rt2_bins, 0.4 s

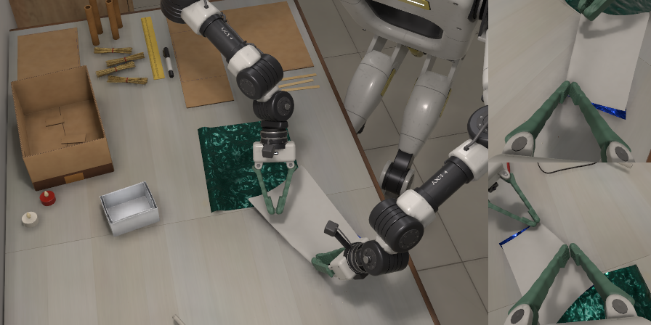R 660 -18 69, 51 34 -79, 55 -84 -1, 1. L 706 134 18, -13 -63 -77, -98 22 0, 0. Camera 1562 523 1422, -55 -38 -75, -55 84 -3

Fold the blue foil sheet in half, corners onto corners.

0 116 95 131 128 128 128 244 128 129 128 128 128 128 254
